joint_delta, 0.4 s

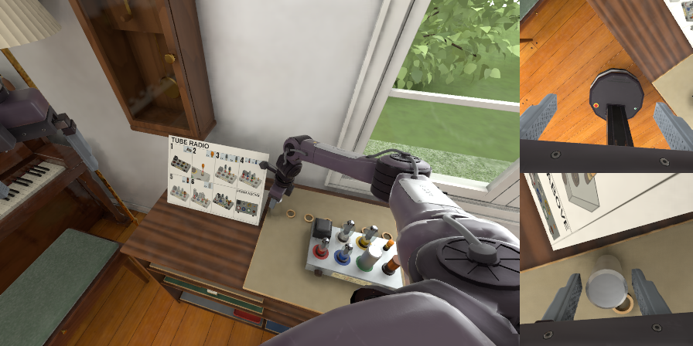R joints 55 48 -71 62 -63 -12 63, 562 -351 98, 14 9 -99, 54 -84 0, 56. L joints 150 18 -132 90 -74 55 149, 494 137 550, 0 0 -100, 0 -100 0, 110. Torso joints 866. Base. Head -29 46. Camera 127 -41 799, 61 -33 -72, -48 -88 0

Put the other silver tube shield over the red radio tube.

R487482494469526503482500 L500500500500500500500500 B500500500 E501500
